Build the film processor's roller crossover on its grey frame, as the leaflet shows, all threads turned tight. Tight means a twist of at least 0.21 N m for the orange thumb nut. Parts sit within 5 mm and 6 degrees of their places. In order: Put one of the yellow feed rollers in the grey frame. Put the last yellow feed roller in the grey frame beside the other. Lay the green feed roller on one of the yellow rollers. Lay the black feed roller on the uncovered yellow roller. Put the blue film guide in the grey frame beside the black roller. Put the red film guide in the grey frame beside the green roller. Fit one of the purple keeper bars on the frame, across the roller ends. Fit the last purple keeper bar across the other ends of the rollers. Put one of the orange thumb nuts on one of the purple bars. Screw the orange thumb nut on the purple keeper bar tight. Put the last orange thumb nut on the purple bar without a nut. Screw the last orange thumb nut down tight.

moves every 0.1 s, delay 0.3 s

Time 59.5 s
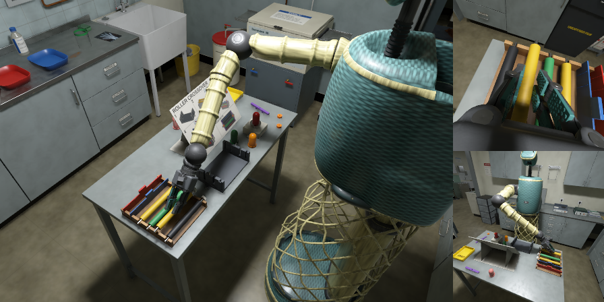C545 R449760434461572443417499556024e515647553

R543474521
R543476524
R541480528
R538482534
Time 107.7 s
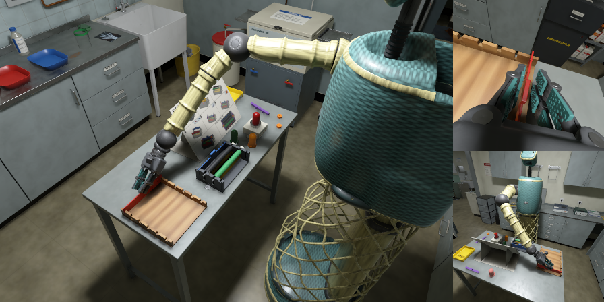C545 R411760460455559433417499556021e513646545

hold
R501495500
R501488500
R500482500
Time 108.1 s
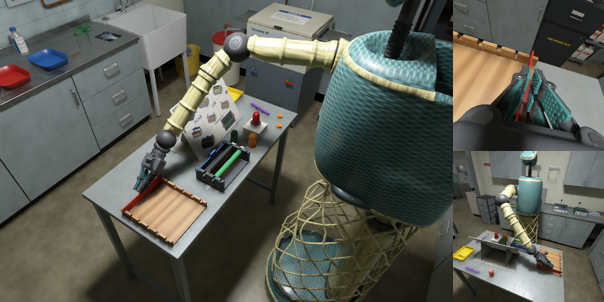C545 R411760460455559433417499556007e513646545

R500479500
R500486500
hold
hold
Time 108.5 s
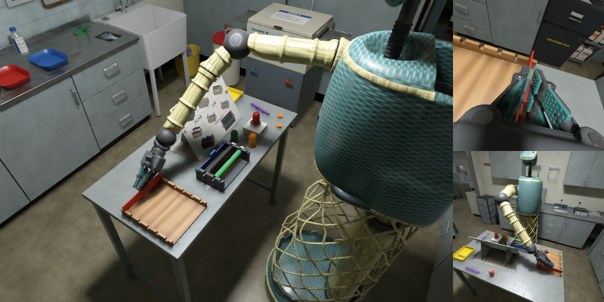C545 R411755460454559433417499556007e513642546

hold
R509495503
R520489506
R531483511
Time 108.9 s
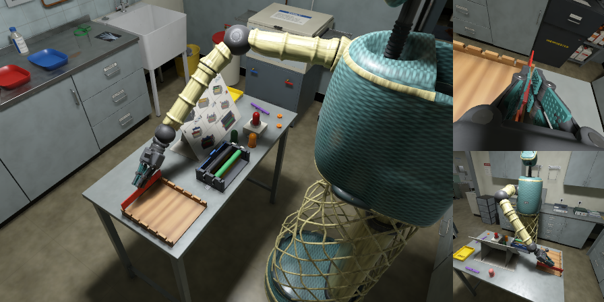C545 R411752460455559433417499556007e513639546

R539480514
R543479514
R545480514
R546481514
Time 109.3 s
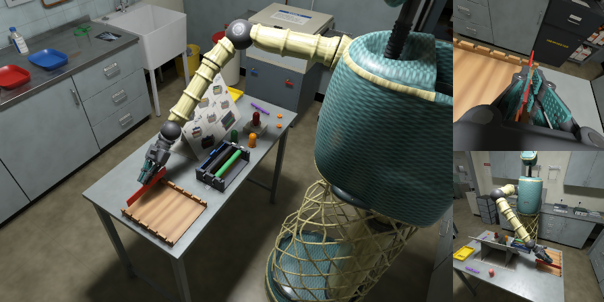C545 R419748462454559434417499556007e517636556

R546482516
R546483516
R547485516
R548487515
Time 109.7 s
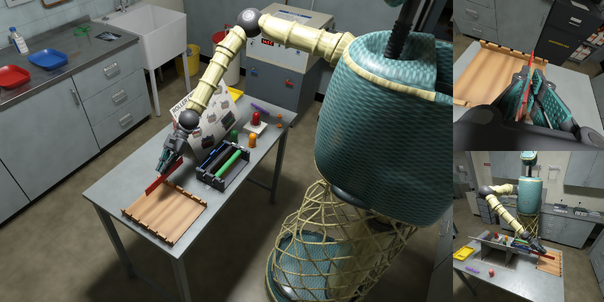C545 R438739469454559434417499556007e528633579

R548489516
R548491516
R549494516
R549497516
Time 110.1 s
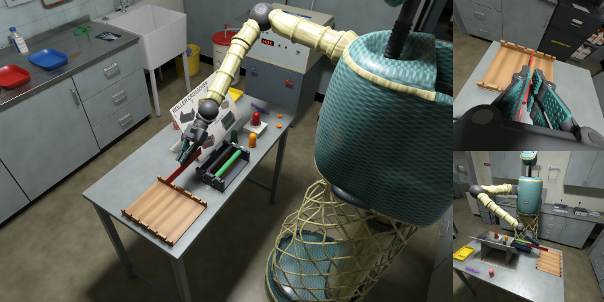C545 R459733476454559434417499556007e543635598

R549500516500500500500
R548504516
R547508515
R543512514
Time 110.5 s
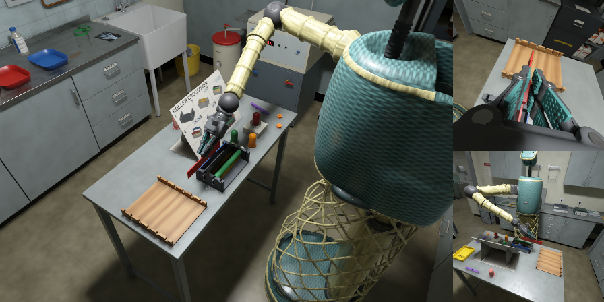C545 R480729483454559434417499556007e560639613

R539517512
R529522509
R519525506
R510522503
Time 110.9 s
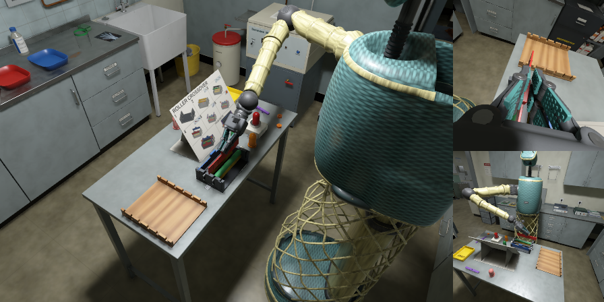C545 R501732490454559434417499556007e578648624

R503515500
R501507499
hold
hold
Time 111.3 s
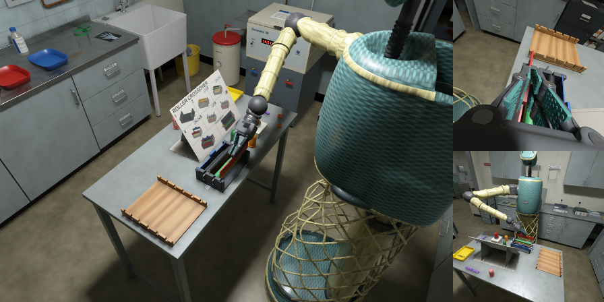C545 R510742493454559433417499556007e587657627

hold
hold
hold
R499500498
hold
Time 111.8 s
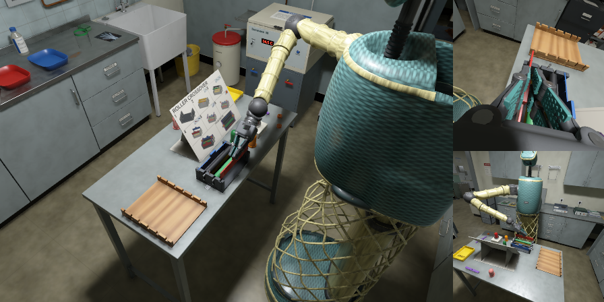C545 R510744493454559433417499556007e587659627

hold
R500499500
R500499500
hold
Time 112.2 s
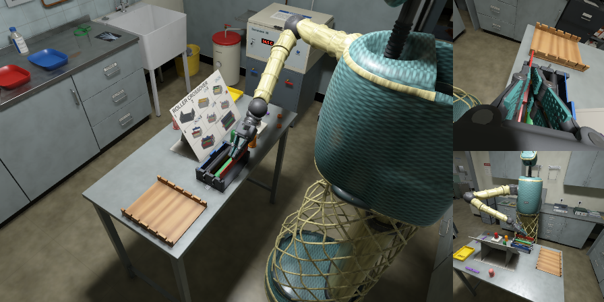C545 R510744492454559433417499556007e586659627

hold
R500501499
R500504499
R500507500
R500511500
R500515500
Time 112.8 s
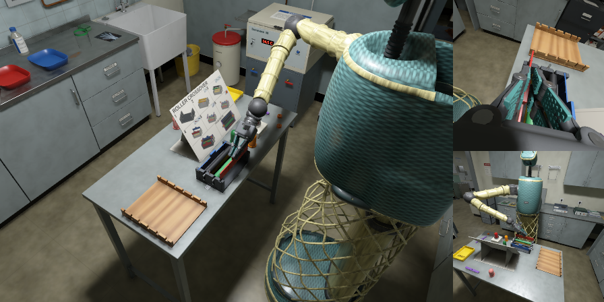C545 R510744492454559433417499556007e586659627

R499517499
R500516499
R500513500
R500510500
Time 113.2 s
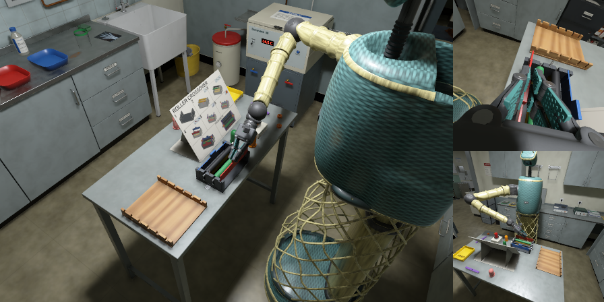C545 R510749492454559433417499556007e586663626

R500506500
hold
hold
hold
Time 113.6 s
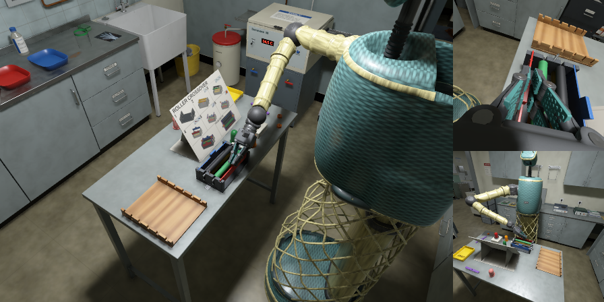C545 R510755492454559433417499556007e587668626

R500500499501500501511
hold
R500500500500500500500
hold
R500494499
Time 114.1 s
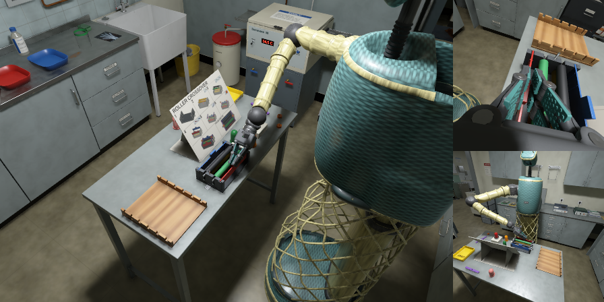C545 R510755492454559434417498556009e587669626

R501484499
R501474504500501500500
R500466513500505500500
R500466525501509499500
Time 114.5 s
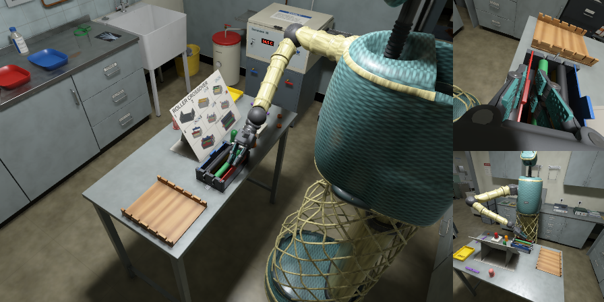C545 R510754492454559434417498556018e587668626

R500472539501514499500
R499479546500517499503
R499486550500519499500
R500490550501519499503
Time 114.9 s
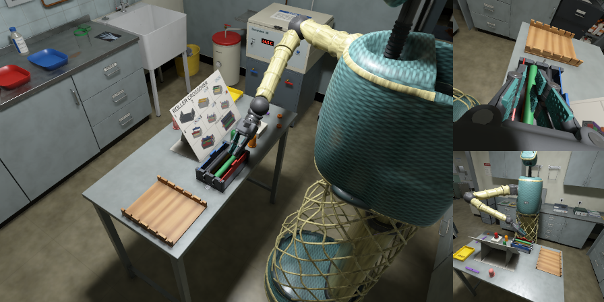C545 R510741498450560438422498562018e593659630

R501493550501519499500
R502495549501519499500
R503497549501519500500
R505498549501519500503
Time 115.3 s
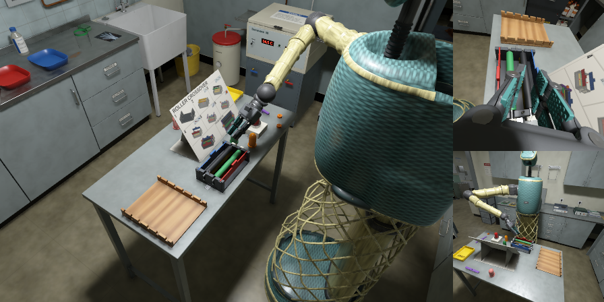C545 R510734520436561454441499581022e616659636

R507500548500519499500e537503500
R509501547500519499500e534502499
R511502547501519499500e531501498
R513503546500519498500
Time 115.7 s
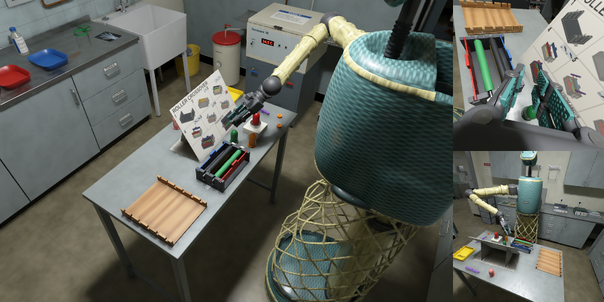C545 R511733539427562472463499593025e634659638

R515505545500519498500
R516507544500519499503
R518508543500519499500
R520509543500519499500
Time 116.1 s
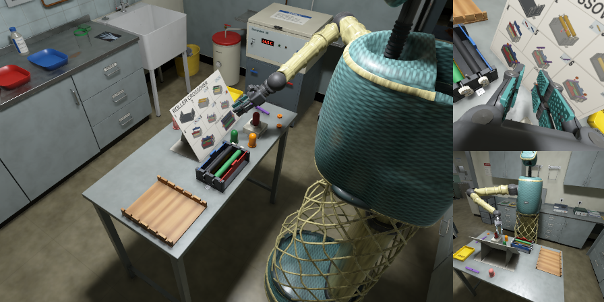C545 R517733563423564496495500600025e649659637

R523511543500519499500
R524512542500519498503
R525514542500519498500
R527516541500519499500
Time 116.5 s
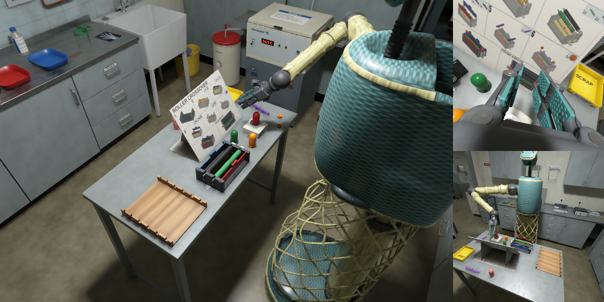C545 R525737583426565518524500597028e660657636

R527518539500518499500
R527520538500518499500
R525523536499517499500
R521526530499514499503
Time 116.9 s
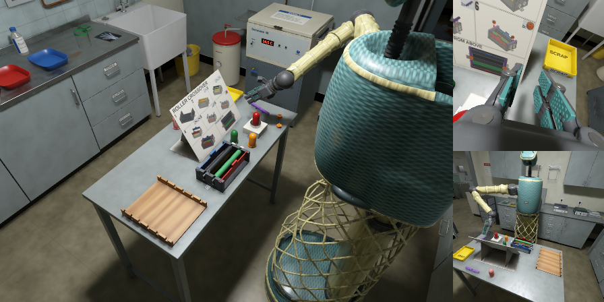C545 R537743601435566538550500586031e669655634

R516529523500511499500
R510526513500507499500
R504519505500503499500e495510500
R501511500e496507500
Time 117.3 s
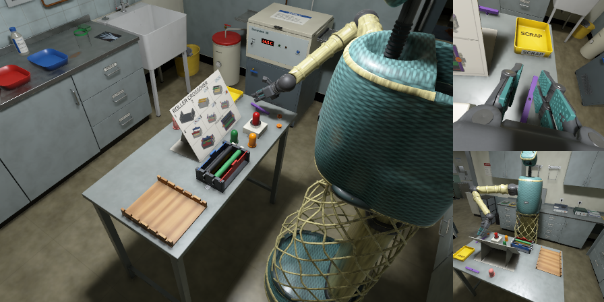C545 R548753617447568551570501572032e672655633

hold
hold
R500500499
hold
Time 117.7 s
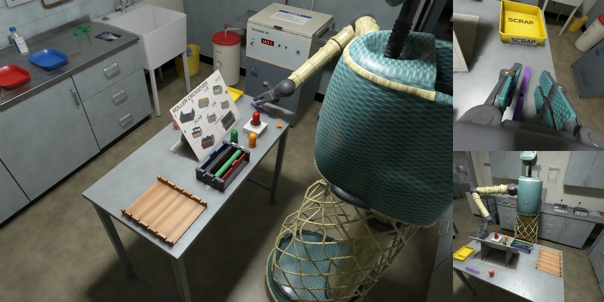C545 R551762621451568554574500567034e670658634

R500504499
R500511499
R500516498
R499515498
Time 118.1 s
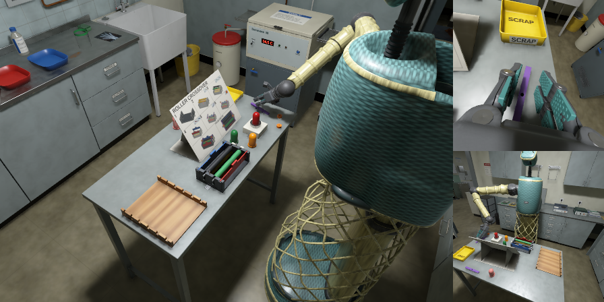C545 R550762621451568555574500567034e670658634

R499509498
R500503499
hold
hold
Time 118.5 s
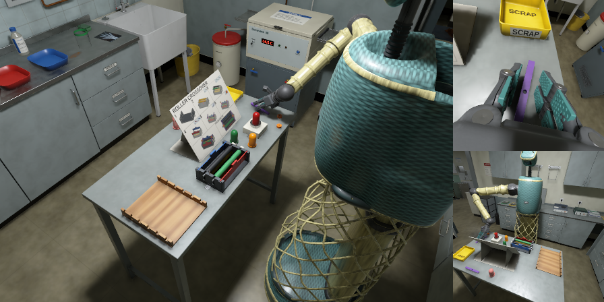C545 R550768621451568554574500567034e667661634

R500499499500501500466
hold
hold
hold
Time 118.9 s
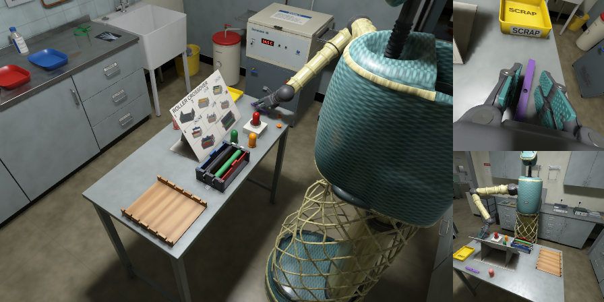C545 R551769621451568555574500567034e666661634

hold
hold
R500500500
hold
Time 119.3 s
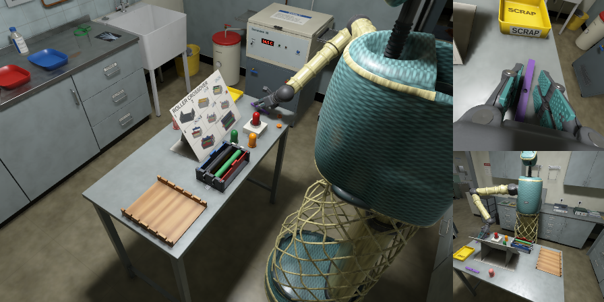C545 R551769620452568555575500566020e666661634

R500498500
R500494500
R500489499
R500486499
R499487499
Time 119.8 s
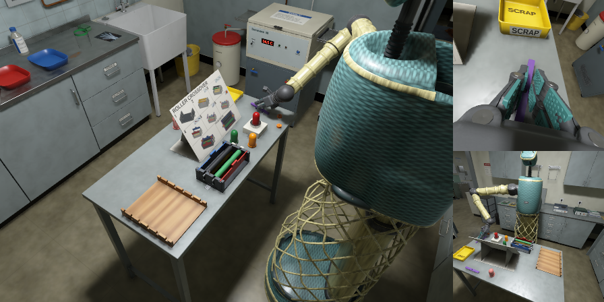C545 R551768621452568555575500566013e666661634

hold
hold
R500500500
hold
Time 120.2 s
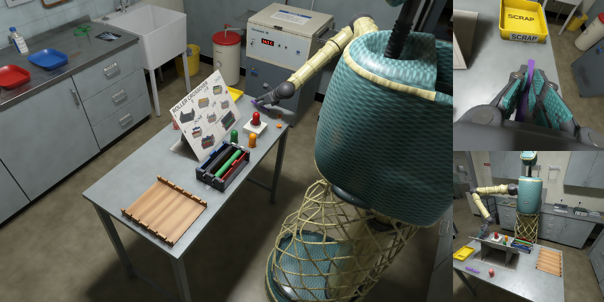C545 R551763621452568555575500566013e668659634

R497495496500499500500
R492489490
R485480483500499500500
R478471476500498500500
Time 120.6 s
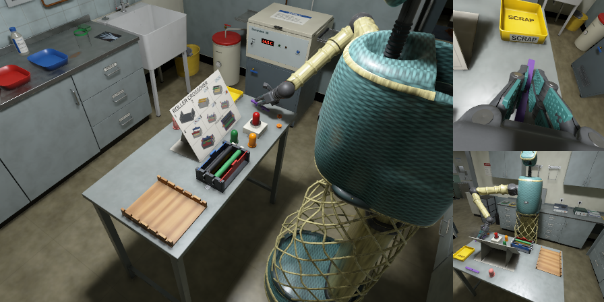C545 R550763621452568555575500566013e668659634

R474466472500497500500
R473465471e481504504
R473465469500498500500
R474467468500497500500
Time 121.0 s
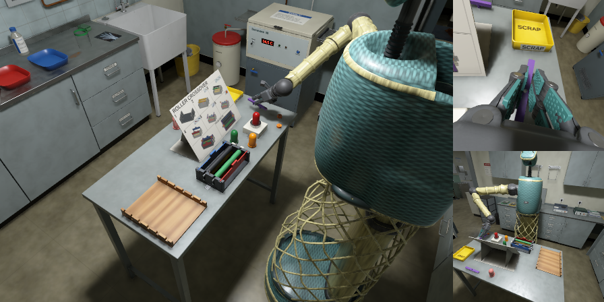C545 R544755614450568554573500568013e665659635

R474468466501497500500
R475470464501497500500
R475472462500497500500
R476475459500497500500
